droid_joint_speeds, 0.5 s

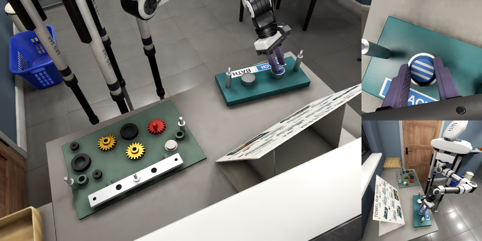R joints -71 88 89 123 108 67 -35, 746 30 900, 48 -17 -86, -34 -94 -1, 32. Torso joints 608. Camera 770 -746 1580, -31 51 -80, 91 39 -10

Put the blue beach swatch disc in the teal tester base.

[0.00, 0.00, 0.01, 0.00, 0.01, 0.00, 0.00, 0.56, 0.000]
